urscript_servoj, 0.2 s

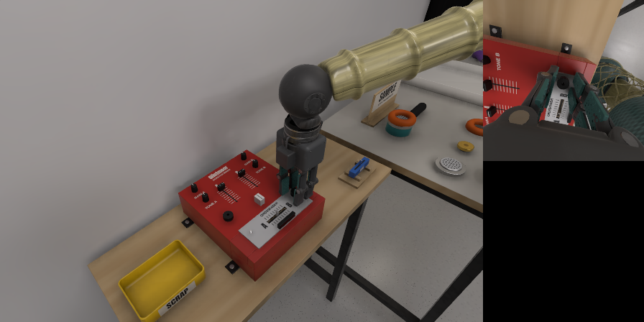R joints 137 48 59 129 -63 -77 -26, 533 -153 95, 0 0 -100, -99 -11 0, 30. Torso joints 412. Camera 208 162 564, 66 -37 -65, -54 -84 -6
servoj([2.3866, 0.8294, 1.0285, 2.2558, -1.0929, -1.3398, -0.4595])
rq_move(187)
set_torso([0.412])

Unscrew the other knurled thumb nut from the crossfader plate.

servoj([2.4401, 0.8056, 0.9620, 2.2563, -1.0708, -1.2966, -0.0102])
set_torso([0.413])
